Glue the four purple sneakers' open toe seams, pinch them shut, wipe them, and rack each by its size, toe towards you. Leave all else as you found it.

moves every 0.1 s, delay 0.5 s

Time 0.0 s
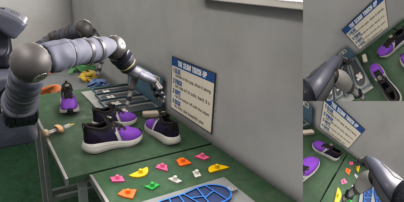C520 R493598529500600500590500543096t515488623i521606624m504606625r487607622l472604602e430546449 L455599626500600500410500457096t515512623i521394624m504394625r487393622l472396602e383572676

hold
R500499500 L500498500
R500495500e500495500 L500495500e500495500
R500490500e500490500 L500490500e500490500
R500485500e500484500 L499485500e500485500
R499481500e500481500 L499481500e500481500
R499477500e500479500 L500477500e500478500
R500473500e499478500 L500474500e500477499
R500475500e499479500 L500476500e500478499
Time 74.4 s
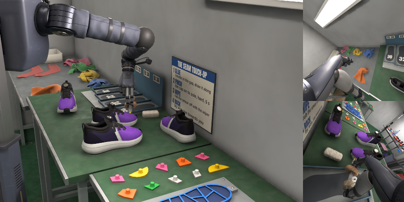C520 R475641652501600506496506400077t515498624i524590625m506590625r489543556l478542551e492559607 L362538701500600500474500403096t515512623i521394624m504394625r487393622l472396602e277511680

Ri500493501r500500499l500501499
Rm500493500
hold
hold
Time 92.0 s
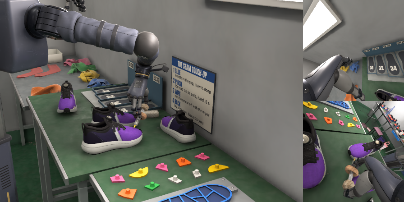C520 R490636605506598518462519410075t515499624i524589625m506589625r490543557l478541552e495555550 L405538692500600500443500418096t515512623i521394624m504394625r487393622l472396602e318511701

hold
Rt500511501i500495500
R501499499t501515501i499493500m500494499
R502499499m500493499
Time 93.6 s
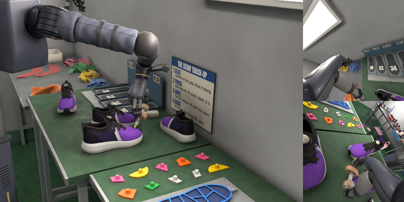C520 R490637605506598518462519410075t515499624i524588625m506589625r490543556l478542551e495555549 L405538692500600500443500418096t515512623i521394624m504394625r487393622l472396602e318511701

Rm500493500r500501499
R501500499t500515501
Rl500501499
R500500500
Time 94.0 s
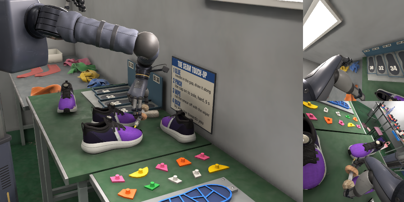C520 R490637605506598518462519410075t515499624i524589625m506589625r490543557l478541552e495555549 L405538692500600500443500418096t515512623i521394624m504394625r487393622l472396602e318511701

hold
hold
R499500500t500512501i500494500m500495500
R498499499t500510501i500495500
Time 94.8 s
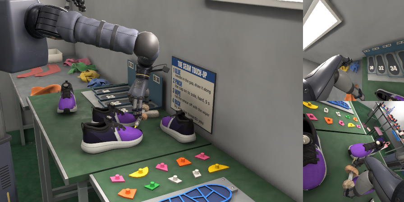C520 R490637605506598518462519410075t515499624i524589626m506589626r490543556l478542551e495555549 L405538692500600500443500418096t515512623i521394624m504394625r487393622l472396602e318511701

Rl501499501
R498500499t501508501r500499501l501500501
R496500498i499497500m500497499r500500501l501500501
hold
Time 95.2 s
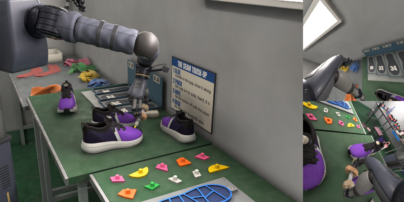C520 R490636604506598518462519410075t515499624i524588626m506589626r490543556l478542551e495554549 L405538692500600500443500418096t515512623i521394624m504394625r487393622l472396602e318511701

hold
hold
Rt500512501i500495500m500495500
R499500499t500515501i500493500m500493500r500500499
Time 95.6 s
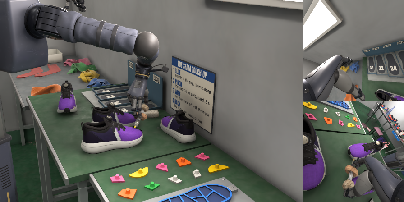C520 R490636604506598518462519410075t515499624i524588626m506589626r490542557l478541552e495554549 L405538692500600500443500418096t515512623i521394624m504394625r487393622l472396602e318511701

Rl500500499
Rr500501498
Rl500501499
hold
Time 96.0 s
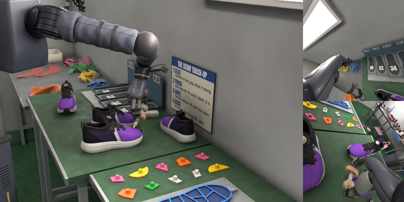C520 R489636604506598518462519410075t516499625i524589626m506589625r490542558l479541553e495554548 L405538692500600500443500418096t515512623i521394624m504394625r487393622l472396602e318511701

hold
Rt500512500i499495500m500495499
R499500499t500511500
Rt500510500i500496500m500496499
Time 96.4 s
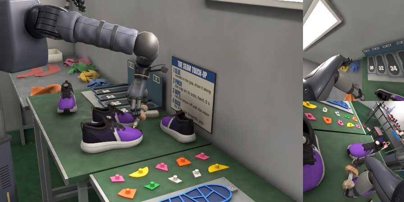C520 R489637604506598518462519410075t515499625i524588625m506589626r490543557l478541552e495554548 L405538692500600500443500418096t515512623i521394624m504394625r487393622l472396602e318511701

Rt500509501
Rm500497500r500499500
Rt500508501r500499501l501499501
Rt501510501m500496500
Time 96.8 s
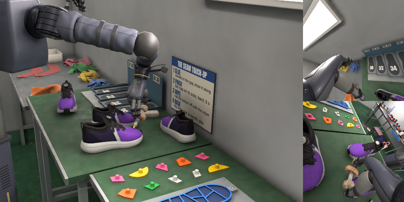C520 R489637604506598518462519410075t515499624i524588625m506589625r490543556l478542551e495554548 L405538692500600500443500418096t515512623i521394624m504394625r487393622l472396602e318511701

R501499500t501515501i499493500m500493500
R502499499r500501499
Rt500515501l500501499
hold
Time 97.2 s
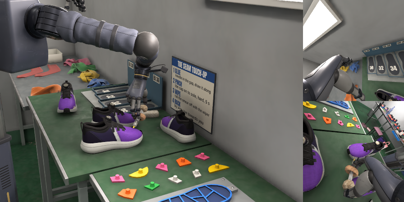C520 R489637604506598518462519410075t515499624i524589625m506589625r490543556l478542551e495554548 L405538692500600500443500418096t515512623i521394624m504394625r487393622l472396602e318511701

hold
Rt500513501i500494500m500494499
R500500499t500511500i500495500m500495499
Rt500510500
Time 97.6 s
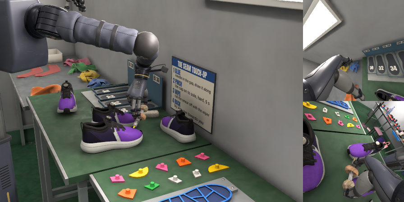C520 R489636603506598518462519410074t516499624i524588625m506589625r490543557l479541552e495554548 L405538692500600500443500418096t515512623i521394624m504394625r487393622l472396602e318511701

Rt500509501i500496500m500496500
hold
Rt500509501m500497500l500499501
Rt500510501m500496500r500499501
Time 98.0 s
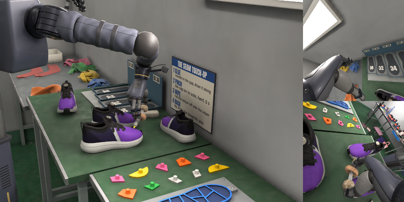C520 R489636603506598518462519410074t515499624i524588625m506589625r490543556l478542551e495554548 L405538692500600500443500418096t515512623i521394624m504394625r487393622l472396602e318511701

R497500500t501515501i499494500m500494499
R495500499t501516501i499493500m499493499r499500500
R495500499l500501499
Rr500501499
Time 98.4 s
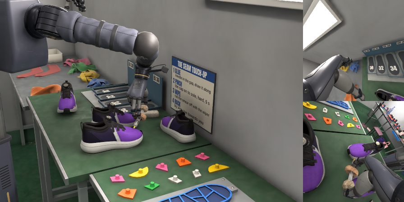C520 R489636603506598518462519410075t515499624i524588625m506589625r490543556l478542551e495554548 L405538692500600500443500418096t515512623i521394624m504394625r487393622l472396602e318511701

R500500500
hold
hold
hold
